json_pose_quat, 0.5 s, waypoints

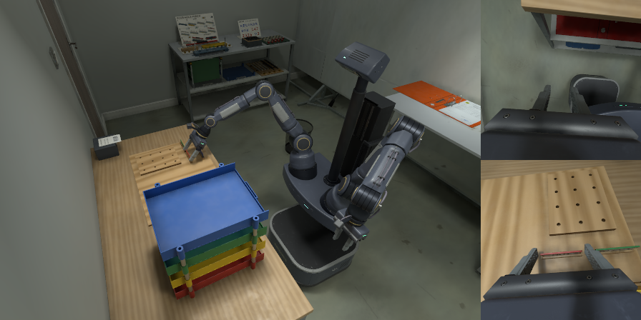R 626 -432 43, 65 0 -76, 0 -100 0, 93. L 302 380 105, 14 0 -99, 0 -100 0, 40. Base. Camera 881 719 977, -34 -68 -65, -90 44 0
{"right": {"position": [0.626, -0.432, 0.043], "rotation": [0.002, -0.939, 0.003, -0.343], "gripper": 0.093}, "left": {"position": [0.302, 0.380, 0.105], "rotation": [0.000, -0.997, 0.002, -0.072], "gripper": 0.040}, "base": [0.000, 0.000, 0.000]}

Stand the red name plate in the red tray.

{"right": {"position": [0.625, -0.433, 0.041], "rotation": [0.001, -0.939, 0.003, -0.344], "gripper": 0.053}, "left": {"position": [0.301, 0.380, 0.105], "rotation": [-0.001, -0.998, 0.003, -0.069]}}
